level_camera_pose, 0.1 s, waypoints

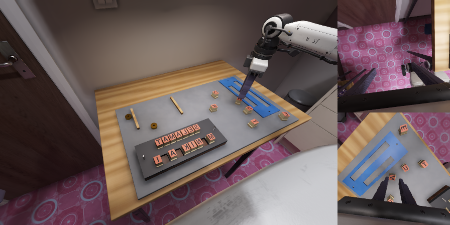R 330 383 477, -1 100 0, -46 -1 -89, 37. L -418 321 34, 0 100 0, 90 0 43, 128. Base. Head -25 47. Camera 461, 0 73 68, 100 0 0
R583596369499600500454499411037 L396580258500600500590500543128 B500500500 E500500

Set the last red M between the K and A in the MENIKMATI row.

R584596370500600500452500412037 L396580259500600500591500542128 E501500
